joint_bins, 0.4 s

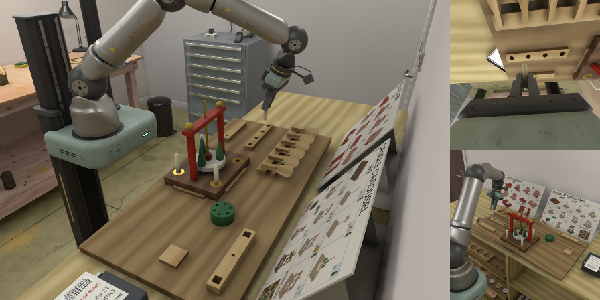R joints -23 43 4 74 7 81 24, 530 270 985, -33 3 -94, 0 -100 -3, 11. Torso joints 518. Base. Camera 903 -687 1381, -42 77 -48, 88 48 -1

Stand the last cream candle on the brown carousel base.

149 112 116 153 127 123 96 1 128 128 128 128
